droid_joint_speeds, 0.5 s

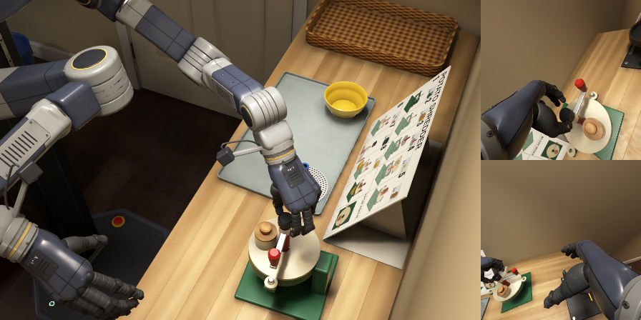R joints -19 103 83 104 -51 -100 -37, 524 -319 1220, 31 59 -74, 88 -47 0, 96, tips 15 -12 123, 21 106 124, 4 106 125, -13 107 122, -28 104 102. L joints -2 65 -38 52 33 -71 4, 673 -12 1044, 0 0 -100, -88 47 0, 40, tips 16 -17 125, 24 -72 126, 6 -72 125, -10 -41 64, -21 -39 57. Torso joints 666. Base. Camera 917 -597 1997, -33 55 -77, 87 48 -3

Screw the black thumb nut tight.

[0.00, 0.00, 0.00, 0.00, 0.00, 0.00, 0.00, 0.00, 0.000, 0.000, 0.000, 0.000, 0.000, 0.000, 0.000, 0.000, 0.000, 0.000, 0.000, 0.000, 0.000, 0.000, 0.000, -0.07, 0.12, 0.04, -0.29, 0.05, 0.11, -0.11, 0.68, -0.002, -0.010, -0.001, 0.000, 0.000, 0.000, 0.000, 0.000, 0.000, 0.000, 0.000, 0.003, -0.001, 0.000, 0.003, 0.000, 0.000, 0.000, 0.000]
